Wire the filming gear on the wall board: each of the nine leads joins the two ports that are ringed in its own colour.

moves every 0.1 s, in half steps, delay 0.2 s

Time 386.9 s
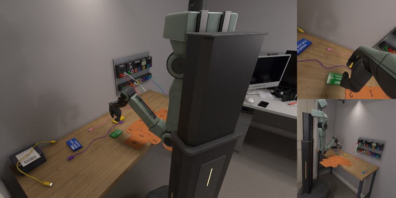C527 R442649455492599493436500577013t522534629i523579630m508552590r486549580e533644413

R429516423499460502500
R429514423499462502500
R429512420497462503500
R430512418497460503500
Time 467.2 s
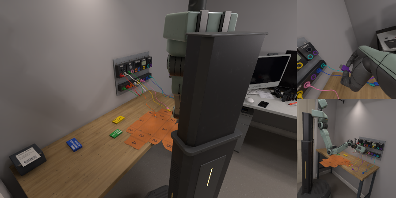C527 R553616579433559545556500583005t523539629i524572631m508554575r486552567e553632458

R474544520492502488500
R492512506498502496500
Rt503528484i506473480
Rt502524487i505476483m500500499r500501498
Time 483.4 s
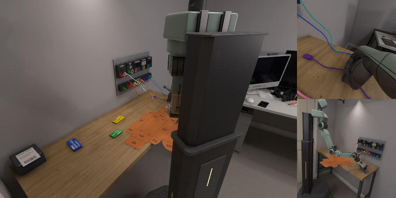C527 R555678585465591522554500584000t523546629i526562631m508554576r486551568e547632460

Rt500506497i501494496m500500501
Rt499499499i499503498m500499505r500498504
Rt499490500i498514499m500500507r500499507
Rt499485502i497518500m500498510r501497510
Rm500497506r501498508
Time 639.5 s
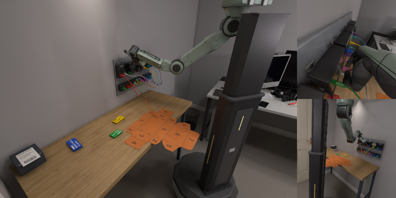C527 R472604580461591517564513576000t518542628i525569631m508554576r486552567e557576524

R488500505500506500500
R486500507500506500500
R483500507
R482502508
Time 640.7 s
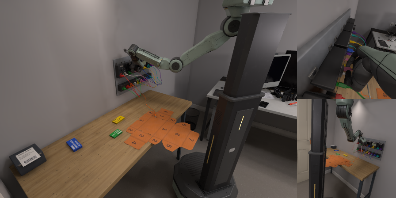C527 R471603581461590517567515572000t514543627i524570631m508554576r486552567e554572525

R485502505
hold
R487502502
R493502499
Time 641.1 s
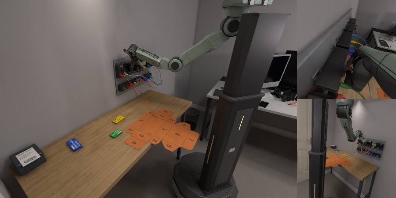C527 R470603582461590517567515573000t514543627i525570631m508554576r486552567e554572525

R500502494
R500502494
hold
hold
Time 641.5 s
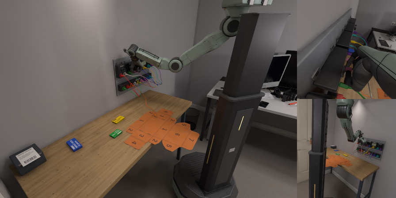C527 R470603582460590517567515573000t515543628i525569631m508554576r486552567e554573525

R500500497t506515492i503483491
R500500500500500500500t499500500i500499500
Ri500501500
Rt501500500
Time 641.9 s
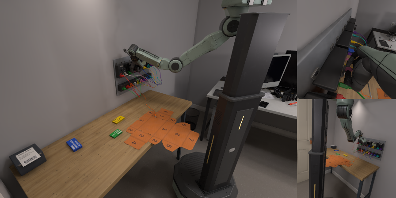C527 R470603582461590517567515573000t515542628i524569631m508554576r486552567e555573525

R501496496t501500499i500500499
R505492494501500498500t501499499i500500499
R523494483508496494500t501495499i500504499m500500501r500500501
R538498472514490491500t504494500i500505499m500499506r500498505
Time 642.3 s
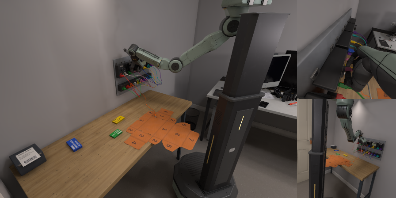C527 R470603581461590517567516573003t515541628i524572632m508554576r486552567e555573525

R531506477516486490500t505496501m500500507r500497508
R515510489516488490500t505499501m500500507r500497508
R503510497511494494500t503501501i499499500m499500507r500499506
Rt502501500m499499506r500500504
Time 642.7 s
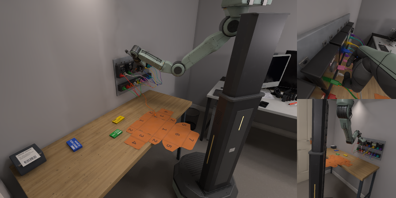C527 R477603577465591523561504579010t519536628i524577631m508553582r486549574e560580520

Rr500500503
R502498501500500500500m500500502
Rt501501500
hold
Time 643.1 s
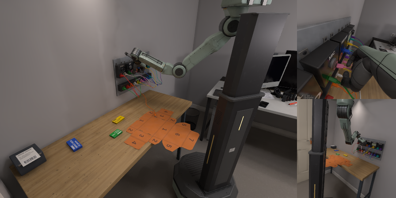C527 R476604577466591525560500580008t521537628i523576631m508552589r486548579e561581519

Rt501500500
Ri500499500
R500498503t500503500i501495500
Rt500504500
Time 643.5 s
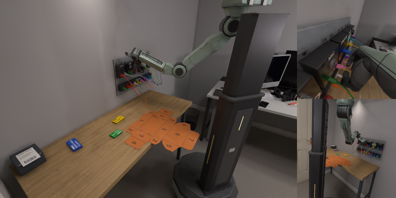C527 R476604577466591525560500580008t522537628i523576631m508552589r486548579e561581519

R500498503i501495500
Ri500495500
Rt500502500i500495500
Rt500502500i501495500
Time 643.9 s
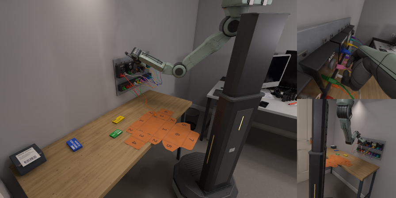C527 R476603578466591525560500580002t522541629i525571631m508552589r486548579e560580520

Rt500503500i501495500
Rt500504500i501494499
R496500502t500504500i501494499
R492500503t500504500i501494498
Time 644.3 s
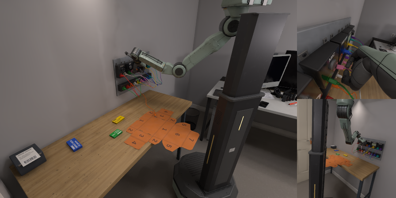C527 R477603578466591525560500580000t522543629i525565631m508552589r486548579e560580520

R489500504t500504500i500499499
R486500507t500501500
R482500508t502509495i502490494m500500499r500500499
R481500510t504519488i504479486m500500496r500500497
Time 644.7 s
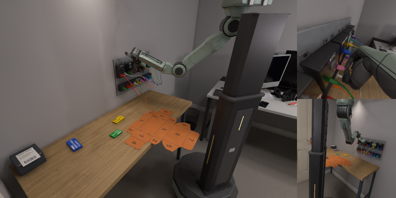C527 R476603578466591525560500580000t521546629i525564632m508552589r486548579e559579520

R478500510t506527480i506471477r500500496
R472498508t505525482m500500496
R474498509i506474479m500500496r500500497
Ri506474480m500500496r500500497
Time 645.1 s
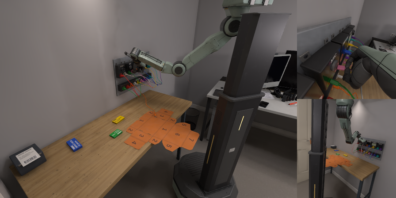C527 R475604579467591525561500579000t521550626i526562629m508553586r486548576e558578520

Rm500500496r500500497
Rm500500496r500501497
Rr500501497
R480500501m500500497r500501497
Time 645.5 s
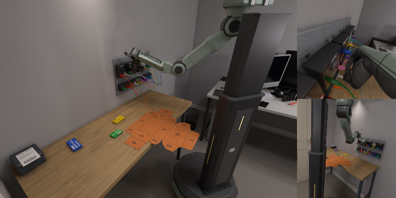C527 R475604579466591526561500579000t521551626i525562630m508553581r486548573e558578520

R487502491m500501497r500501497
R488504490i507473479
Rt507525482r500501498
R489500504r500502499
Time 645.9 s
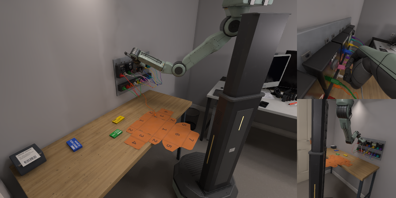C527 R475604578466590526560500580000t521550626i525562630m508553577r486550569e559579519

R485498508
R481498510
R478502513
R478502513
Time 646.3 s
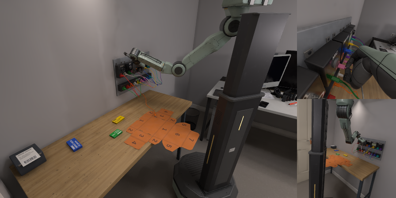C527 R474604577466591525560500580000t521550627i525562630m508554576r486552567e558578520

hold
R478500510
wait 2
R486500507t506520487i505479484m500500502r500499502
R497500500500500500500t503505496i501494495m500500505r500497507
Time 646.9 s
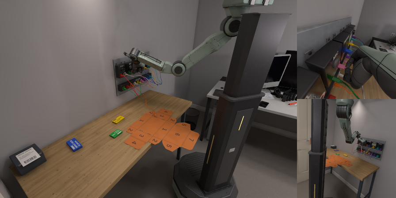C527 R474604578466591526561500579000t520550627i525562630m508554576r486552567e558578520

R500500500t502492501i499508500m500500508r500498508
R501498498t502489502i499512501m500499510r500499507
R511486494t502488503i498513502m500499508r500499506
R522472484498496499500t501491503i499509502m500499505
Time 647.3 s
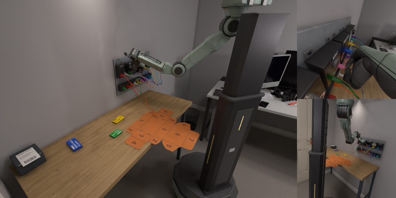C527 R474604578466590526561500579000t522547626i525565629m508553582r486549575e559579519

R535474475498486499500t500496501i499502500
R549484465501478498500t499501500i500498500m500500501r500500501
R555492461501474498500
R562494456498470499500
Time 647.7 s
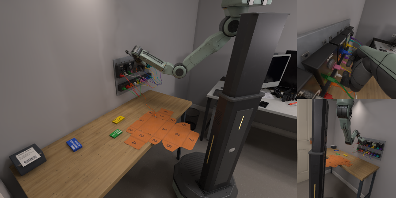C527 R480600573465591523555500584008t523537629i524575631m508552589r487548579e566586517

R565496453498466499500t500501500
R566510449498460496500
R564528444498452493500
R557548444499448492500
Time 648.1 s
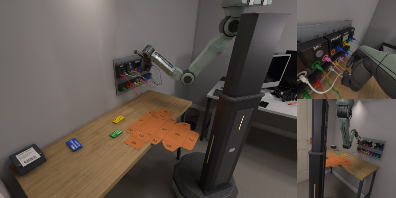C527 R493598563461591514533500594005t522539629i524573631m508552589r487549580e582598513

R545566449499448492500
R536576452499448492500
R532580454499448492500
R530584457500448494500
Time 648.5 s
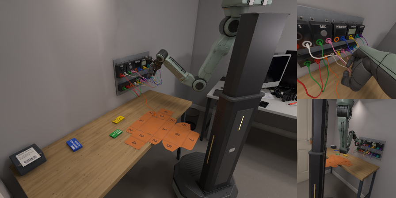C527 R505610550464593498494499600004t522539629i524573631m508552589r487549580e605607509

R527586460500448497500
R523588462499448502500
R519590466498448506500
R515594468495450506500
